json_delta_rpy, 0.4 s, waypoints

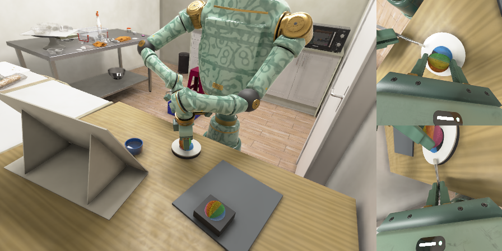R 332 2 49, 16 69 -71, 42 -70 -58, 6. L 438 74 48, -27 -11 -96, 68 68 -27, 54. Base. Camera 967 501 554, -66 -53 -54, -66 75 7

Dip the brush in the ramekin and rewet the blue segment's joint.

{"right": {"position": {"x": -0.5, "y": -10.4, "z": 5.9}, "rotation": {"roll": -2.7, "pitch": -0.3, "yaw": -1.0}, "grip": 0.00}, "left": {"position": {"x": -0.8, "y": 0.1, "z": -0.4}, "rotation": {"roll": 1.1, "pitch": -1.8, "yaw": -0.5}}, "base": {"forward": 0.0, "left": -0.1, "turn_left": 0.0}}
